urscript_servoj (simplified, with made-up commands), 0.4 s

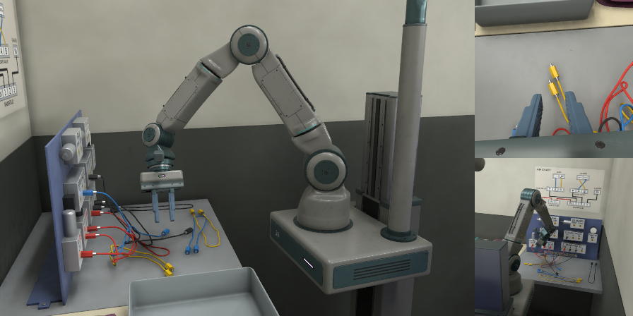R joints 25 27 3 113 34 55 -132, 491 -66 136, 4 50 -87, 100 -7 1, 28. Torso joints 520. Base. Camera 648 1034 555, -30 -92 -23, -95 31 -1
servoj([0.4422, 0.4647, 0.0560, 1.9791, 0.5853, 0.9566, -2.2978])
rq_move(190)
set_torso([0.520])
set_base([0.000, 0.000, 0.0000])

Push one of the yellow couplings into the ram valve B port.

servoj([0.4215, 0.5283, 0.0827, 2.0137, 0.6174, 0.8533, -2.3189])
rq_move(178)
set_base([0.000, 0.000, 0.0004])
